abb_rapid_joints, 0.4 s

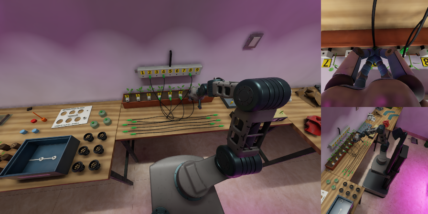R joints 80 -78 18 116 1 7 -43, 594 -185 127, 61 -4 -79, 61 66 44, 0, tips 0 -12 159, 14 0 159, 0 6 157, -9 0 159. Torso joints 538. Base. Head -8 50. Camera 15 152 726, 64 -9 -77, -14 -99 0
MoveAbsJ [79.8,-78.2,18.2,116.4,1.3,7.5,-42.9], vmax, fine, tool0;
g_MoveTo 0.0;
Set_thumb [0.0,-12.5,159.3];
Set_index [13.6,0.0,159.5];
Set_middle [0.0,6.3,157.4];
Set_ring [-8.9,0.0,158.6];
Set_torso [538.2];
Set_base [0.0,0.0,0.0];
Set_head [-8.1,49.9];

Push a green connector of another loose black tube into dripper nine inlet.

MoveAbsJ [80.1,-78.5,18.1,117.0,1.3,6.8,-43.0], vmax, fine, tool0;
g_MoveTo 30.2;
Set_thumb [0.0,-26.7,156.8];
Set_index [26.3,0.0,157.3];
Set_middle [0.0,23.5,157.3];
Set_ring [-24.1,0.0,157.4];
